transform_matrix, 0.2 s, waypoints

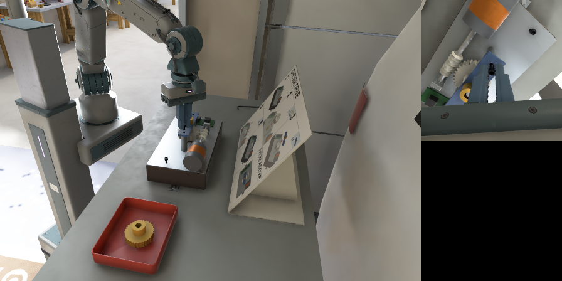R -52 -499 151, -1 0 -100, -89 46 1, 9. Base. Camera -649 -911 573, 73 40 -55, 50 -86 5
matrix: -0.461 -0.887 -0.012 -0.052 -0.887 0.461 0.001 -0.499 0.005 0.011 -1.000 0.151; gripper: 0.009
base: 0.000 0.000 0.000

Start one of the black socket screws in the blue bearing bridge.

matrix: -0.461 -0.887 -0.012 -0.052 -0.887 0.461 0.001 -0.499 0.004 0.011 -1.000 0.146; gripper: 0.000
